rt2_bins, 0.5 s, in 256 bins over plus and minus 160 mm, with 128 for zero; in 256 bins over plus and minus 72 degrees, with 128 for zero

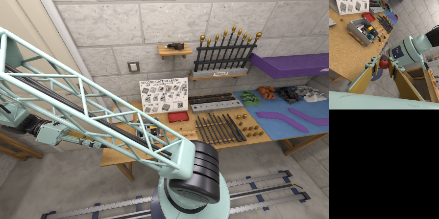R 526 145 1032, -69 -51 -51, -71 35 61, 30. Base. Head -51 47. Camera 31 149 1652, 43 -53 -73, -77 -63 0

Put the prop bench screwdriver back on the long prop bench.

0 132 143 61 83 117 123 255 128 128 128 128 128
